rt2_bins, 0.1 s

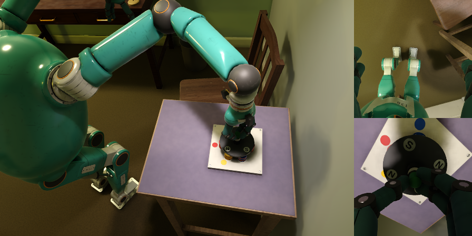R 269 -682 99, -1 0 -100, 91 -41 -1, 6, tips 0 -12 146, 12 13 147, -12 10 146. L 432 -77 208, 0 0 -100, 0 -100 0, 126, tips 0 75 145, 12 -74 147, -12 -74 147. Base. Camera -117 -849 768, 41 43 -80, 59 -79 -13

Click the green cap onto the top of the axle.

0 128 128 128 128 128 128 230 128 127 127 128 129 127 128 129 128 128 128 128 128 128 128 0 128 128 128 128 128 128 128 128 128 128 128 128
